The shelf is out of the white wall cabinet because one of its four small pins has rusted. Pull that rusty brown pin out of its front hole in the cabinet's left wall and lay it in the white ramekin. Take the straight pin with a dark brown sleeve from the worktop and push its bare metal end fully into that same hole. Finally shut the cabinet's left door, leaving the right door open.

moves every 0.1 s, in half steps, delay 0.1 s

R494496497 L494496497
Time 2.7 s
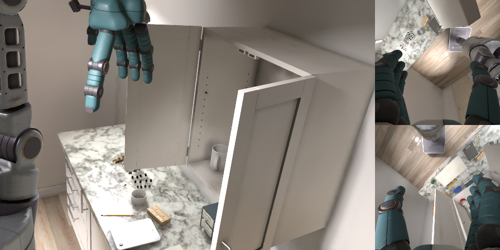C527 R468586464500600500529500596202t500381732i537616735m500616735r463616735e381551416 L435585604500600501471501404202t500620732i537383734m500383734r463383734e373546524

L492494494503500494500
L488488492508498488500
R494498497 L479482486512498481500
L474476483515500475500
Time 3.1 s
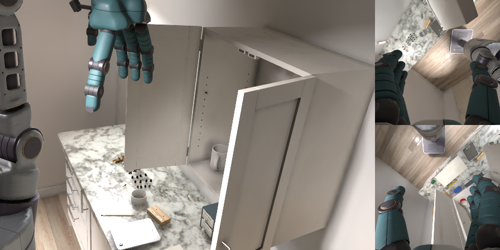C527 R468586465499600500529500596202t500381732i537616735m500616735r463616735e381551416 L434584604508600505472507404202t500620732i537383734m500383734r463383734e369546518

L471474480517502471500
L471472478520504468500
L479478484515504475500
L489486491508502488500
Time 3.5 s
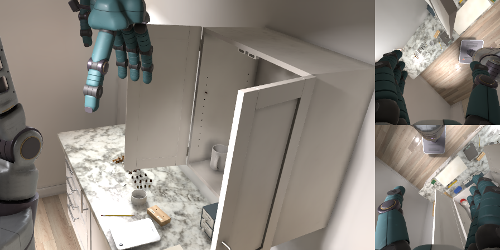C527 R467586464499600500529500596202t500381732i537616735m500616735r463616735e381551416 L430580600527595515473523406202t500620732i537383734m500383734r463383734e358548506

hold
hold
hold
R494496497 L494498497i500496499r500496499
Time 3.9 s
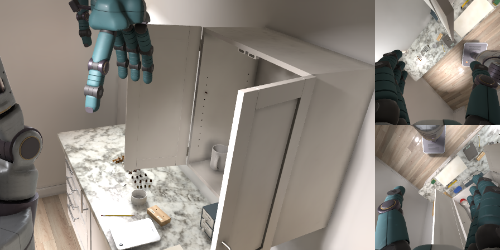C527 R468586464500600500529500596202t500381732i537616735m500616735r463616735e382552416 L431579600529594517473525407202t500620732i537383734m500383734r463383734e354549502

Li500483493r500483493
Li500473487r500473487
Li500465479r500465479
Li500474483r500474483
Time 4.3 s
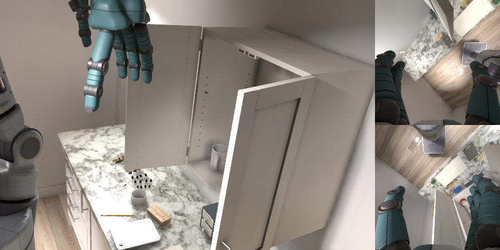C527 R467586464500600500529500596202t500381732i537616735m500616735r463616735e381551416 L430579600529594517473525407202t500620732i537361725m500383734r463361725e354549502

Li500481486r500481486
hold
Li500496496r500496496
hold
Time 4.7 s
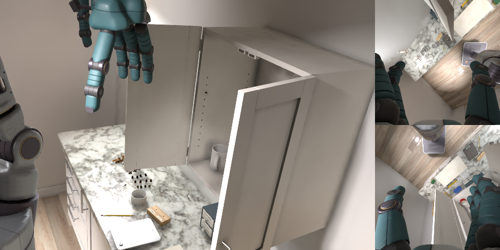C527 R468586464499600500529500596202t500381732i537616735m500616735r463616735e382552416 L430579600529594517473525407202t500620732i537338709m500383734r463338709e354549502

R493498495 L493498495i500497497r500497497
R494506497e500510500 L494504497i500494495r500494495e504508499
R494516497e501520501 L496514498e504518499
R496526498e501530501 L496524498i500497497r500497497e503530500
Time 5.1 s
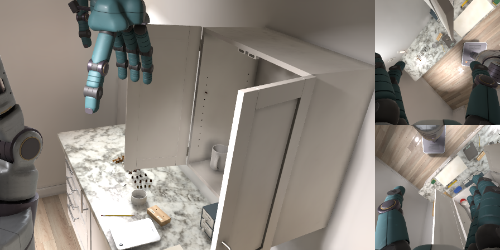C527 R467587464500600500529500596202t500381732i537616735m500616735r463616735e381552416 L430580600529594517473525407202t500619732i537337708m500383734r463337708e355550502

R496532498e503538500 L496532498e500536500
R496540498e501542499 L496540498e500542500
R494548497e497542497 L494548497e497544497
R496548496e496542496 L494548497e496544496
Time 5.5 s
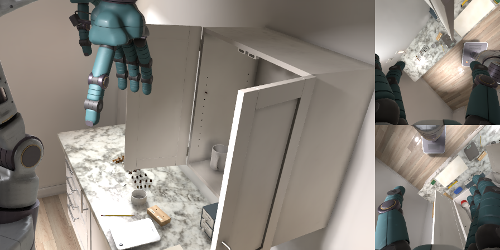C527 R468596464500600500529500596202t500381732i537616735m500616735r463616735e381559416 L430589600529594517473525407202t500619732i537336706m500383734r463336706e355557502

R494542497e499542499 L494542497e499542499
R496538498e501542501 L496536496e501542499
R496538498e501542501 L497538497e503542500
R497540497e503544500 L496540498e500542500
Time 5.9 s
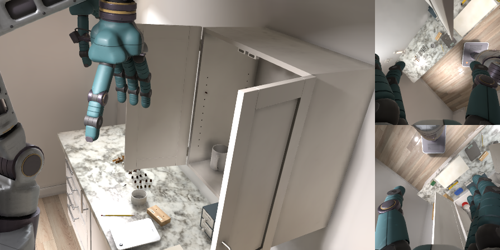C527 R467605464500600500529500596202t500381732i537616735m500616735r463616735e381568415 L430598600529594517473525407202t500619732i537336706m500383734r463336706e354566501

R497538497e503544500 L496538498e501542501
R496538498e501542501 L494538497e500542500
R494538497e500542500 L494536497e501542501
R494540497e500542500 L494538497e500542500
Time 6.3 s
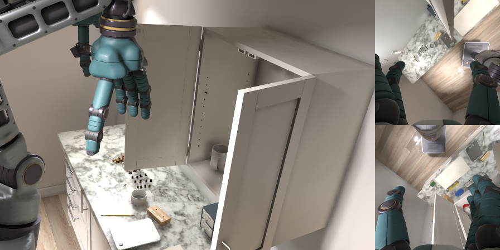C527 R468614464500600500529500596202t500381732i537616735m500616735r463616735e381577415 L430608600529594517473525407202t500619732i537336706m500383734r463336706e354575501

R496538498e501542499 L496538498e501542501
R496536498e503542500 L496538498e501542501
R496540498e500542500 L496538498e500542500
R496540498e500542500 L496538498e500542500
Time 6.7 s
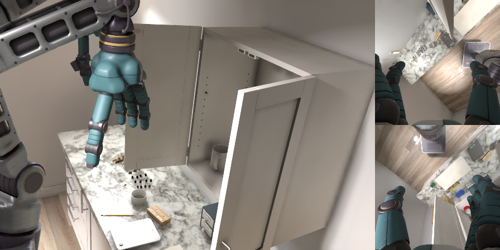C527 R467624464500600500529500596202t500381732i537616735m500616735r463616735e381588415 L430617600529594517473525407202t500619732i537335706m500383734r463336706e354586501

R494536497e501542501 L494536497e501542501
R496536496e501544501 L494536497e503542500
R497540497e501544501 L497538497e503542500
R496540498e503542500 L497540497e500542500
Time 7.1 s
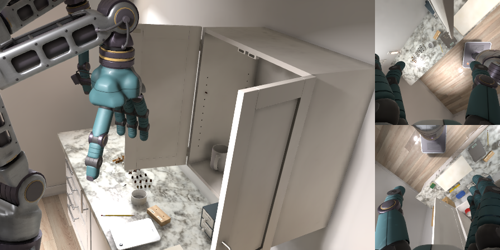C527 R467632464500600500529500596202t500381732i537616735m500616735r463616735e381595415 L430625600529594517473525407202t500619732i537335706m500383734r463336706e354593501

R496538498e503542500 L497538497e500542500
R496538498e500542500 L496538498e500542500
R496540498e500542500 L494538497e500542500
R496538498e501542501 L494538497e500542500
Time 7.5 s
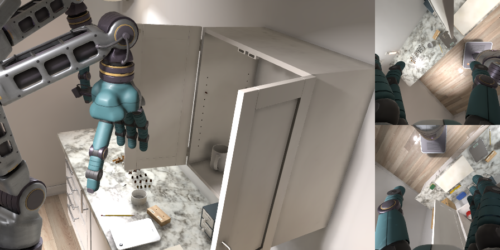C527 R467642464500600500529500596202t500381732i537616735m500616735r463616735e381606415 L430635600529594517473525407202t500619732i537335706m500383734r463336706e354604501

R494538497e501542501 L496538498e500542500
R496538498e500542500 L496538498e501542501
R497534497e503542500 L496534498e503542503
R497526497e507544505 L496526498e504540504
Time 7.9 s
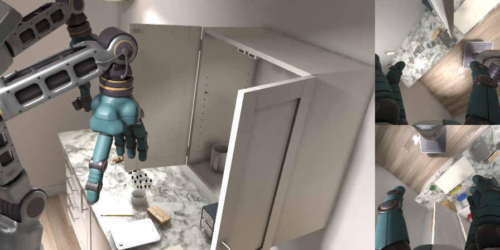C527 R467650464500600500529500596202t500381732i537616735m500616735r463616735e381612415 L430643600529594517473525407202t500619732i537336706m500383734r463336706e354610501

R496518498e507534505 L496518498e504532504
R496510498e503518503 Le503516503
R494500497
L494498497
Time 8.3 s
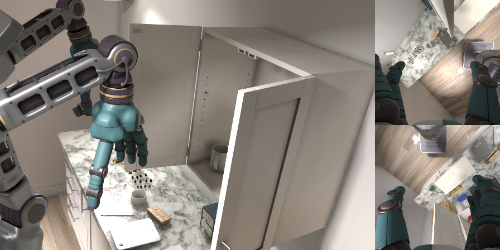C527 R468653464500600500529500596202t500381732i537616735m500616735r463616735e382619416 L430646600529594517473525407202t500619732i537336706m500383734r463336706e355617502

hold
hold
hold
hold
L497498497e484502512
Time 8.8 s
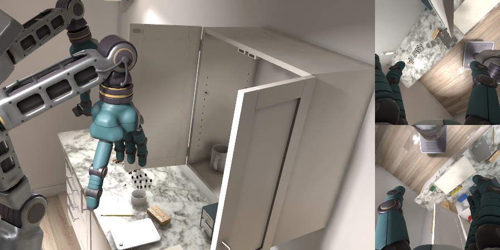C527 R467653464500600500529500596202t500381732i537616735m500616735r463616735e381619416 L430646600529594517473525407202t500619732i537336706m500383734r463336706e355617502

Le471504521
Le468504524
Le471504521
Le472504523
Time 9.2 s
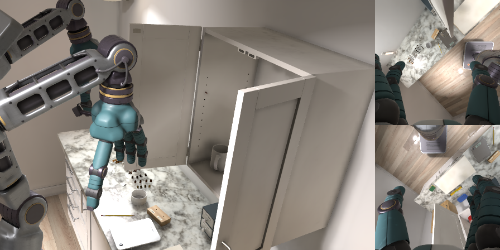C527 R467653464499600500529500596202t500381732i537616735m500616735r463616735e382619416 L430646600529594517473525407202t500619732i537336706m500383734r463336706e350617505

Le472504523
Le473504524
Lm500501500e473504524
L495494494502502496500t500494500m500506500
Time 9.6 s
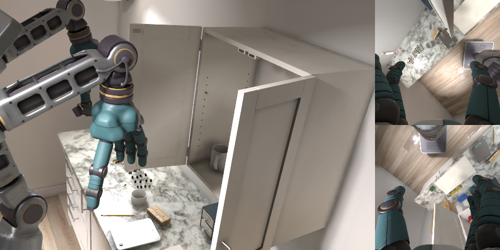C527 R467653464499600500529500596202t500381732i537616735m500616735r463616735e382619416 L430646600529594517473525407202t500619732i537336706m500383734r463336706e344618510

L491490490506504489500t500488500m500512500e459514491
L488486487511506485500t500489500m500512500e440522485
L486484485512506484500t500491500m500511500e433526486
L487482482514510479500t500493500m500511500e427530477
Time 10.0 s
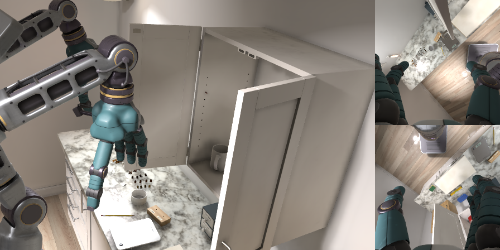C527 R467653464499600500529500596202t500381732i537616735m500616735r463616735e382619416 L429645599537591520472531409182t500607732i537335706m500397735r463336706e336621510

L485480478517514474500t500494500m500511500
L484478474520518471500t500494499m500511499e416546455
L484478471520520471500t500493499m500511500e417552457
L487480474521520473500t500492499m500512500
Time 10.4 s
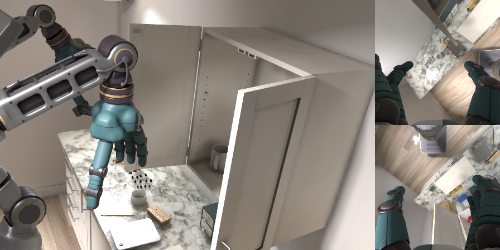C527 R467653464499600500529500596202t500381732i537616735m500616735r463616735e382619416 L428641595555580526470547417160t500600732i537335706m500411734r463336706e319629504

L491482473521520473500t500491500m500513500
L493484474521522473500t500491500m500512500
L495486474521522475500t500491500m500512500
L497488476522524477500t500491500m500512500
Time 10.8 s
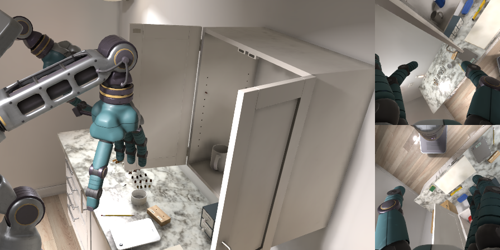C527 R467653464499600500529500596202t500381732i537616735m500616735r463616735e382619416 L427637589575561527469568433132t500588732i537335706m500428734r463336706e297645501

L501488475522524477500t500490500m500512500
L503490473522522477500t500490500m500512500
L506492471522522477500t500489500m500512500
L508492471524522478500t500489500m500512500
